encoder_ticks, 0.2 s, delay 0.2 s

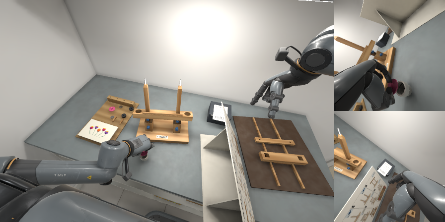R joints 101 81 -93 117 104 -70 53, 522 -191 336, -46 8 -88, 89 6 -46, 70, tips 17 -13 122, 29 103 124, 6 44 75, -13 40 67. L joints -7 78 -53 133 -15 -39 53, 377 215 65, 21 19 -96, -80 60 -6, 2, tips 17 -32 108, 25 -56 109, 6 -45 64, -14 -43 57. Torso joints 693. Base. Head 17 49. Camera 124 23 684, 63 19 -75, 29 -96 0
3196,2969,991,3375,3226,1254,2649,70,17,-13,122,29,103,124,6,44,75,-13,40,67,1973,2934,1441,3566,1875,1600,2657,2,17,-32,108,25,-56,109,6,-45,64,-14,-43,57,693,0,0,2048,2241,2605

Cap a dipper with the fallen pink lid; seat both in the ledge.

3196,2970,990,3376,3225,1254,2649,70,17,-13,122,29,106,123,6,44,75,-13,40,66,1959,2914,1432,3558,1840,1573,2658,0,18,-35,107,25,-53,107,6,-44,66,-14,-42,59,693,0,0,2048,2241,2605
